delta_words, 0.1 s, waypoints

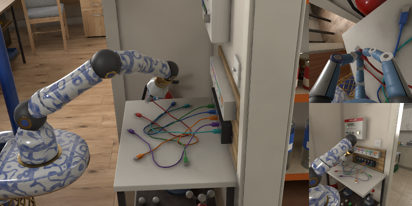R -65 829 1574, -34 75 56, 39 66 -64, 6, tips 0 -5 144, 13 6 146, -12 6 146. Base. Camera 1763, -3 48 88, 100 6 0

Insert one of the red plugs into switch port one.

R right 20 up 5 near 6 tipaway 1 cw 13 close 6t500502499i486497493m513497494 B500500500
